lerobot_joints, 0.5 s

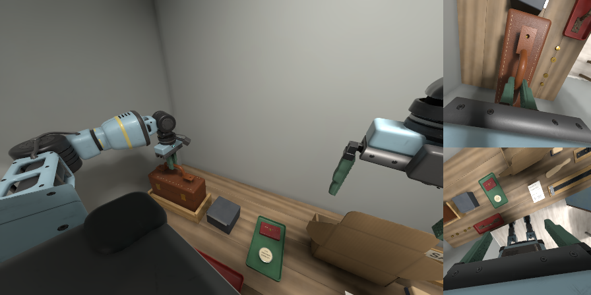R joints 125 20 -82 98 -63 102 -97, 360 -44 469, 0 0 -100, 0 -100 0, 110. L joints 83 86 -71 96 89 -92 -66, 373 556 249, 0 0 -100, -97 -23 0, 13. Torso joints 510. Base. Camera 93 56 659, 67 53 -51, 62 -78 0
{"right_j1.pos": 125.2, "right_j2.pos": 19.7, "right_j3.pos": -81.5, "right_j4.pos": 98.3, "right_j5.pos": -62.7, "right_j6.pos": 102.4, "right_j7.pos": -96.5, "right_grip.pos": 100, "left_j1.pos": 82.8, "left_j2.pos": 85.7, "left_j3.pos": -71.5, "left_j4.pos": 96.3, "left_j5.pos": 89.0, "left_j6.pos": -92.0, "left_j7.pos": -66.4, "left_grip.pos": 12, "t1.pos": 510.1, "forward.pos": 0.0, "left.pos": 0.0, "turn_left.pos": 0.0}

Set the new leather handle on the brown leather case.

{"right_j1.pos": 125.2, "right_j2.pos": 19.7, "right_j3.pos": -81.5, "right_j4.pos": 98.3, "right_j5.pos": -62.7, "right_j6.pos": 102.4, "right_j7.pos": -96.5, "right_grip.pos": 100, "left_j1.pos": 81.6, "left_j2.pos": 85.6, "left_j3.pos": -72.1, "left_j4.pos": 96.2, "left_j5.pos": 88.7, "left_j6.pos": -90.3, "left_j7.pos": -66.2, "left_grip.pos": 0, "t1.pos": 510.1, "forward.pos": 0.0, "left.pos": -0.1, "turn_left.pos": 0.0}
